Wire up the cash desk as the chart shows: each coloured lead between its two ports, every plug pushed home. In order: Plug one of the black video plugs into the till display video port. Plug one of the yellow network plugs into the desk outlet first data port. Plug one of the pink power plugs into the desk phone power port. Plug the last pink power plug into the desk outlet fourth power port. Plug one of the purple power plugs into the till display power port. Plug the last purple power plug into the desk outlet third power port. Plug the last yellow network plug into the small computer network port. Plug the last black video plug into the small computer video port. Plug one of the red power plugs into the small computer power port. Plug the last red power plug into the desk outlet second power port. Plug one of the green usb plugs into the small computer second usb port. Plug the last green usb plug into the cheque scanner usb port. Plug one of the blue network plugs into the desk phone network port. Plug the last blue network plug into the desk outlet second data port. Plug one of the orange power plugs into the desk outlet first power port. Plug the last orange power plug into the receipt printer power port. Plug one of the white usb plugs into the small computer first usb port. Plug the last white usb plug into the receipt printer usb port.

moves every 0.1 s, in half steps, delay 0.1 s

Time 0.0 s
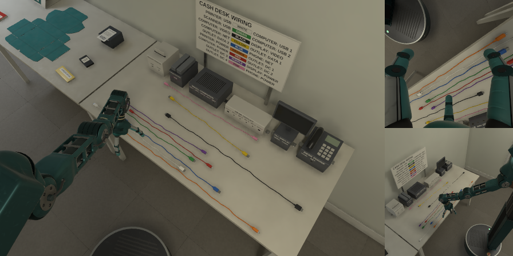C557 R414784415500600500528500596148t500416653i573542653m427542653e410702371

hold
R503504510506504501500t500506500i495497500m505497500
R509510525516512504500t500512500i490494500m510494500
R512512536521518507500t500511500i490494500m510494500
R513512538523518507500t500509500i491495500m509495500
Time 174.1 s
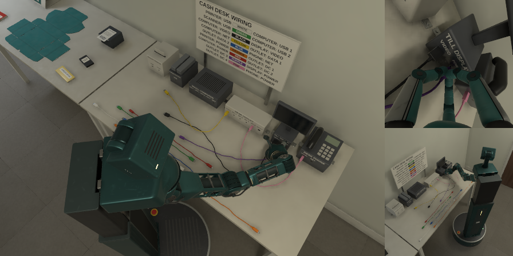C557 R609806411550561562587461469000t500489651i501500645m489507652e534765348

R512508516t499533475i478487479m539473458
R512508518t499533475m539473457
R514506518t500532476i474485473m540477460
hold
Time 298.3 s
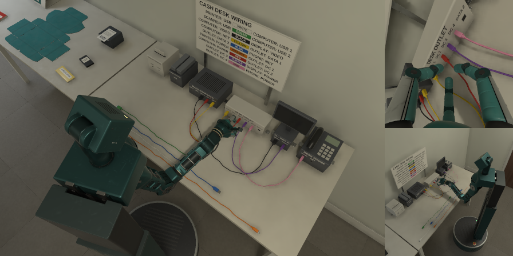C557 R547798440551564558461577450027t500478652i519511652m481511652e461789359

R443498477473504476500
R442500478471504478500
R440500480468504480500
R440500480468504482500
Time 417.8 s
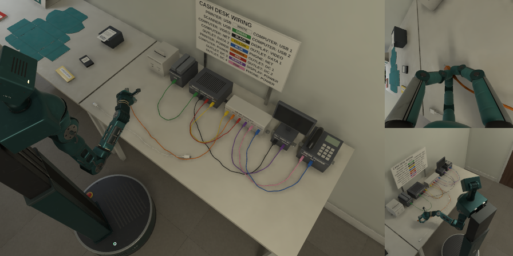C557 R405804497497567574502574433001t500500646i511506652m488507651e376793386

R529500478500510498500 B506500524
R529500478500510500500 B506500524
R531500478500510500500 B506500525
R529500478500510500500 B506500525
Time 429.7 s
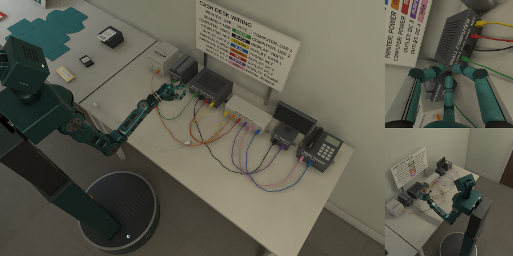C557 R485785491573540556465591480018t500483653i515509652m485509652e392791410

R540484404501510492500
R535486404501510492500
R526488405501510494500
R522490404499510494500
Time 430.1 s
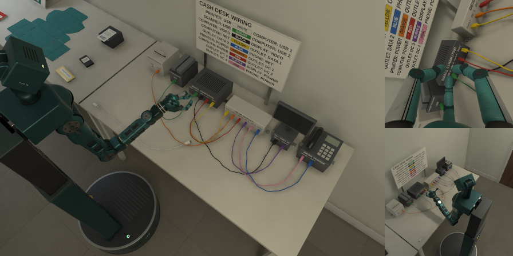C557 R493782471578535551469593483018t500483653i515509652m485509652e389792403

R518490404499510496500
R511492399496512498500
R505494396496512499500
R501496395494512501500
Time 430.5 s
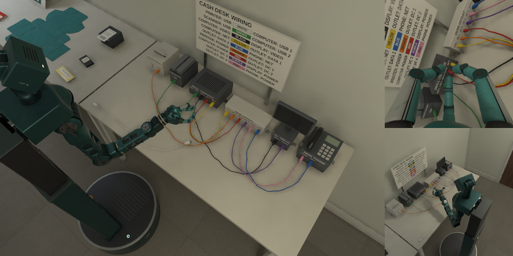C557 R496781450583534544470594484018t500483653i515509652m485509652e385793398

R495500397494514501500
R489502398494514501500
R485504399496514503500
R478506404495514505500
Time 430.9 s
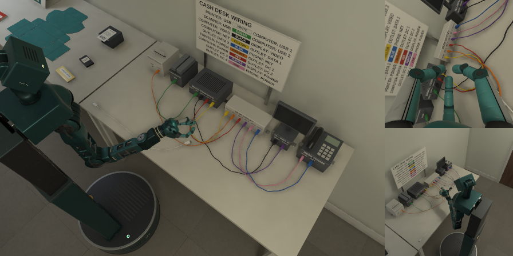C557 R495781430586536537468593483018t500483653i515509652m485509652e377793395

R474510406495514507500
R466512405493516509500
R460514402495516511500
R452516405496518514500
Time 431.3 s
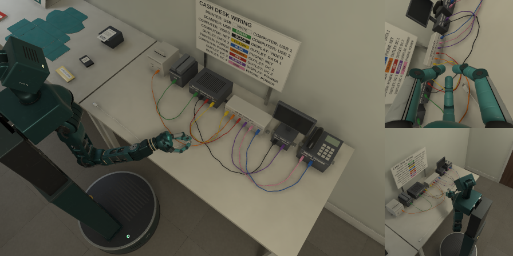C557 R489783407587543525461590483018t500483653i515509652m485509652e370793395

R447516411496520516500
R442518416496522518500
R438520419497522520500
R433520425501522520500
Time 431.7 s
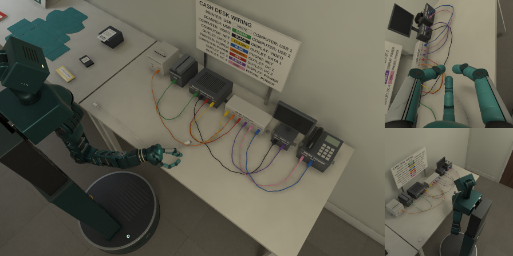C557 R479786390585551513450586487018t500483653i515509652m485509652e362791400

R430520431503524521500
R435520443503524521500
R443516456504520519500
R465510475503512510500
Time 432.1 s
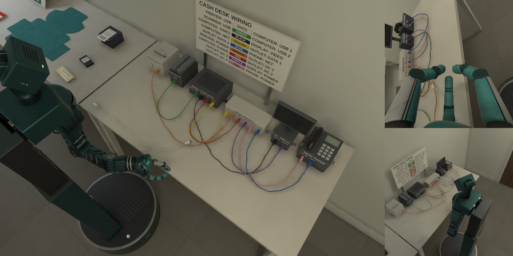C557 R463791374577564500436577499018t500483653i515509652m485509652e357789409

R487504490
hold
hold
hold
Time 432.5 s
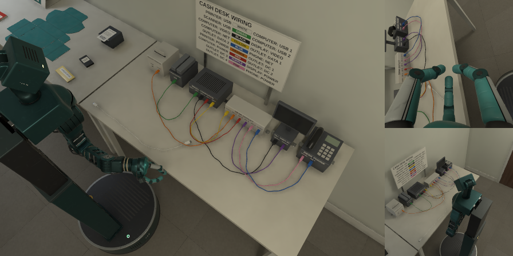C557 R460792372575567498433575502018t500483653i515509652m485509652e356789412

hold
B501500504
B503500516
B507500533
B511500549
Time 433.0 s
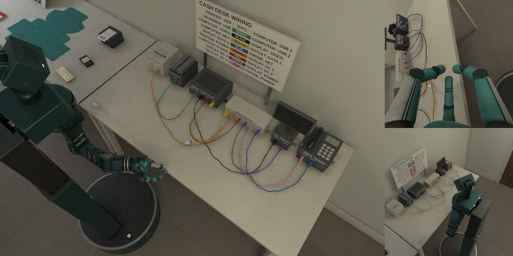C557 R460792373575567499433575501018t500483653i515509652m485509652e356789412

R501500504 B513501561
B515501569
B515501571
R498500500 B515501568
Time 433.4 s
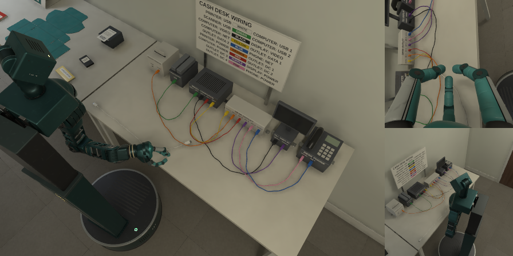C557 R463792397573567513434575488018t500483653i515509652m485509652e354789414

B513501562
B511501550
B508500536
R500500498 B505500519
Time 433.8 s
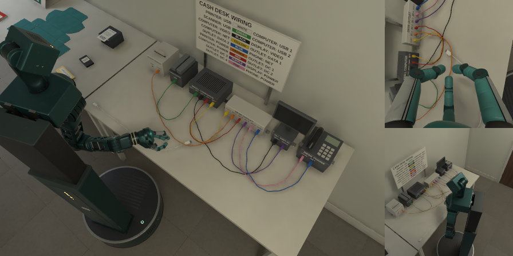C557 R462792418570567525437575477018t500483653i515509652m484509652e351789416

hold
R501500496
hold
hold
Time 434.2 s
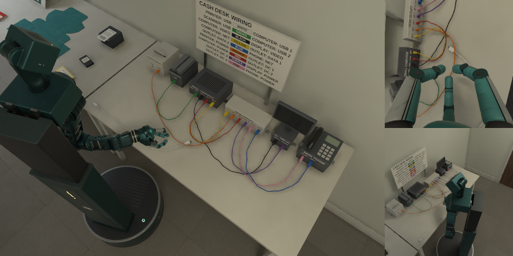C557 R461792420570567527438575476018t500483653i515509652m485509652e350789417

hold
R500526500
R500546500
R500538500
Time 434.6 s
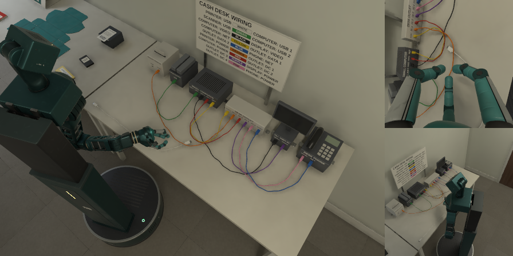C557 R461794420570567527438575476018t500483653i515509652m485509652e350788417

hold
hold
hold
hold
R522518501500502502500
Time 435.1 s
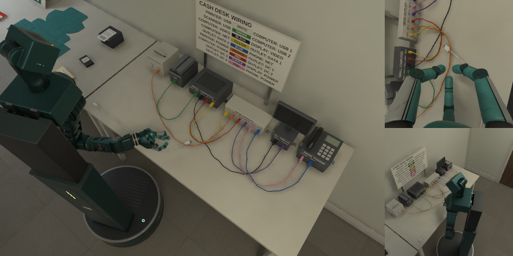C557 R461799420570567527438575476018t500483653i515509652m485509652e348788418

R544536502500506500500
R554542501500508500500
R550542500500508500500
R530542500
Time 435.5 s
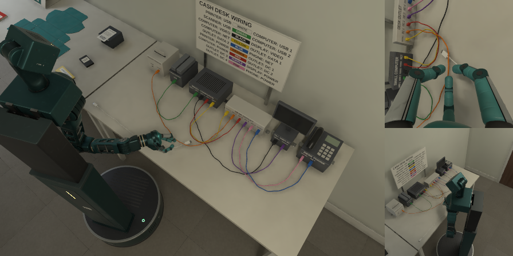C557 R469805420570567525437574478018t500483653i515509652m485509652e353790414

R510542499
R500532498
R498522500
R500514500
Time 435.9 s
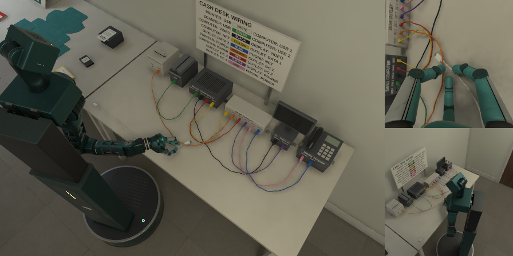C557 R473813420571567523436574479018t500483653i515509652m485509652e356790413

R500510500t500503500i498499500m502499500
R500506500t500505500i496498500m504498500
R500506500t500505500i496498500
Rt500505500i496498500m503498500
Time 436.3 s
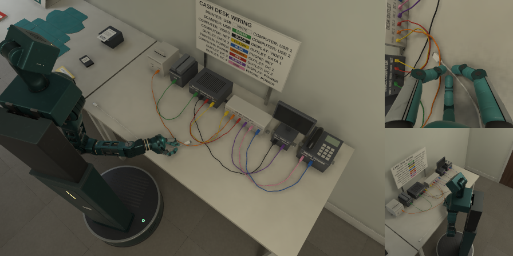C557 R473815420571567523437574479013t500486653i513508652m486508652e355790413

R500504500t500505500i496498501m503498501
Rt500505500m503498501
R498504500t500505500i496498500m503498501
R489502495t500506500i495497500m504498500
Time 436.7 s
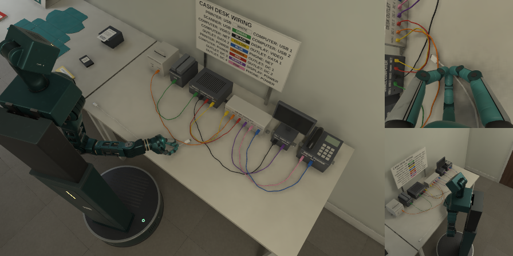C557 R473816420571567523437574479002t500492653i508505653m491505652e355790413

R475502491t500506499i495497499m505497499
R467502488t500507498i494497499m505497499
R467502488t500507498i493496499m506496499
R468504486m507496499
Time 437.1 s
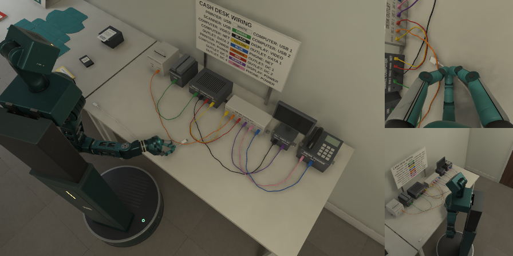C557 R469815418571567523437575479000t500493655i507504654m493504654e352789415

R468504486t500508496i493496496m507496496
R467504488t500515492i485491490m514492491
R467504488t500521488i477487483m522487484
R468504486t500524485i473485479m526485480
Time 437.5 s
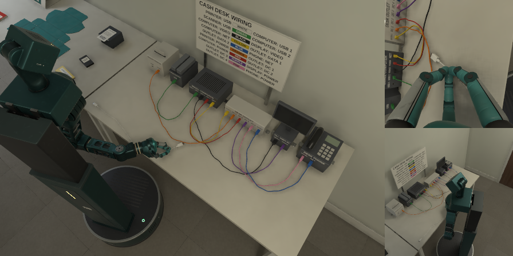C557 R462815415571566523437575479000t500493655i506503655m494504654e348787420

R469502488
R481502493t500524486
R492502497
hold
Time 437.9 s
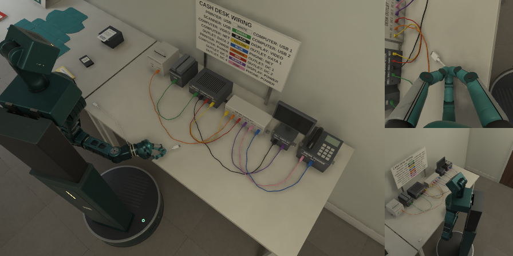C557 R456816413571567523437575479000t500494655i505503654m494503654e345786425

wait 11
R500500500
Rt500519488i478487483m521488484
R500498500t500505494i492496492m507496492
Rt500492497i506504497m494503497
R500496500t500489498i510506498m491505499
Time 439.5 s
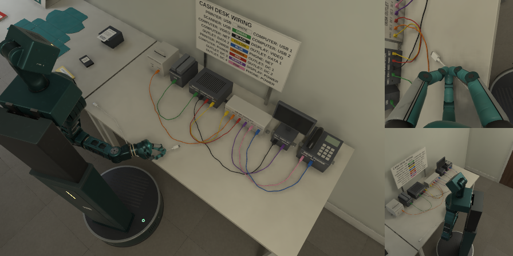C557 R456815413571567523436574479000t500493653i506503653m494504652e345786425

R500490500t500491500i510506500m490506501
R500472500i506504501m494503501
R498450502t500497501i503502501m497502501
R493434507500492500500t500494500i505503500m495503500
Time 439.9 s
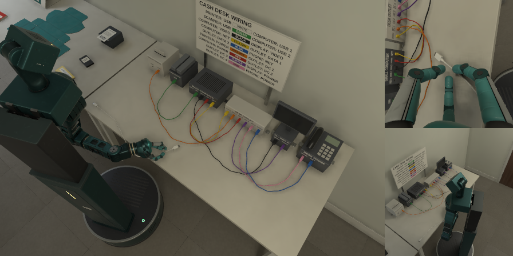C557 R456811413571567523436574479019t500483652i515509652m485509652e345786425

R488428515500484500500
R489450511500486500500i503502500m497502500
R493476505500492500500
R499492504
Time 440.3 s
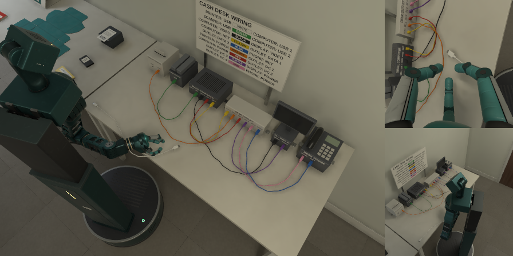C557 R454799415568567529438574474029t500477652i520511652m480511652e347786427

hold
R500500500
hold
hold
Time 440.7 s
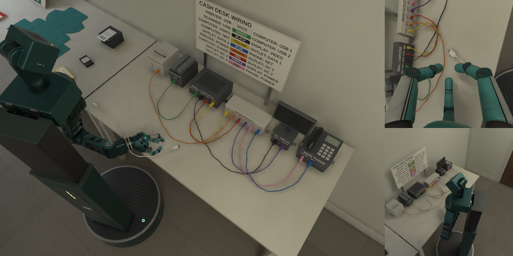C557 R454799415568567529439574474029t500477652i520511652m480511652e348786427

hold
R526512505500498500500
R553526509500496500500
R575536514500494500500
R577544514500494500500
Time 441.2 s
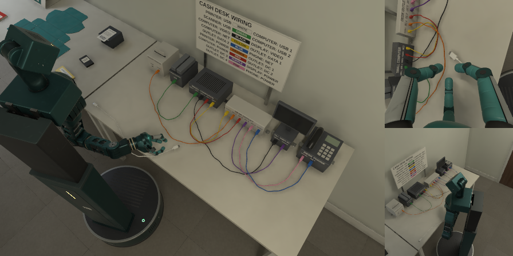C557 R459801417568567530439574473029t500477652i520511652m480511652e351788422

R557550511500496500500
R531552508
R510538503
R502522500
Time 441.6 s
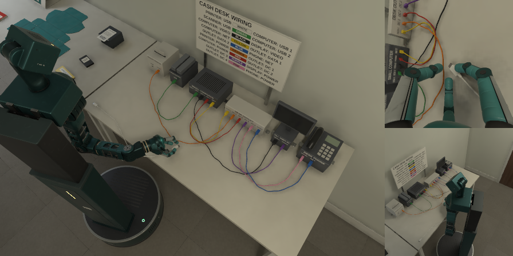C557 R471812419567567532439574471029t500477652i520511652m480511652e359791415

R498510498
R500506500t500502500i498499500m502499500
R500506500t500508500i493496500m507496500
Rt500512500i490494500m510494500
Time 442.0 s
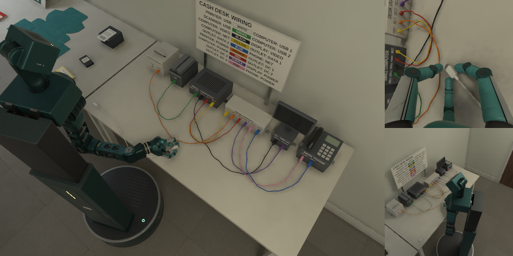C557 R472814419567567532440574471028t500477652i519511652m481511652e359791415

R500506500t500502499i498499499m502499499
Rt500504497i493496495m508496495
R500506500t500508494i485492490m515491490
R500506500t500513493i481489488m519489488
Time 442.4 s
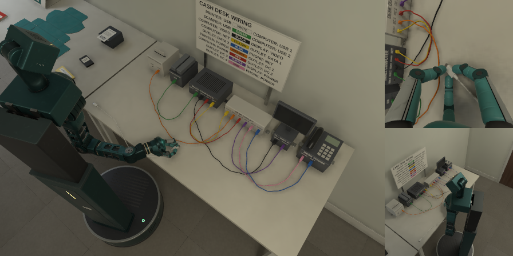C557 R472815419567567532440574471015t500485651i515508652m486508652e359791415

Rt500509495
Rt500503498
Rt500498501i485491491m515491491
Ri484491490m516491490
Rt500500501i483490489m518490489
Rt500501499i482490489
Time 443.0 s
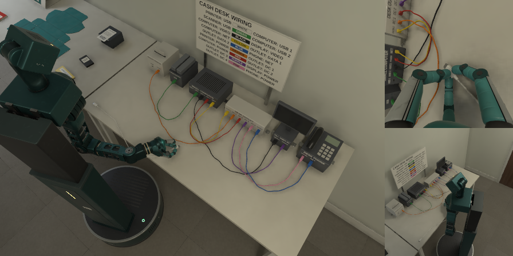C557 R472815419567567532440574471007t500496645i514508651m487508651e359791415

hold
Rt500501499
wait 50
R500496502
R500488502
R500472500
R500460500
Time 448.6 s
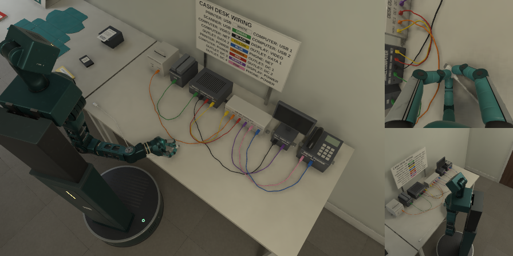C557 R472815419567567532440574471006t500497645i513508651m487508651e359791415

R500442502500498500500
R501432510500496500500
R507440543500492500500
R510456580500486500500
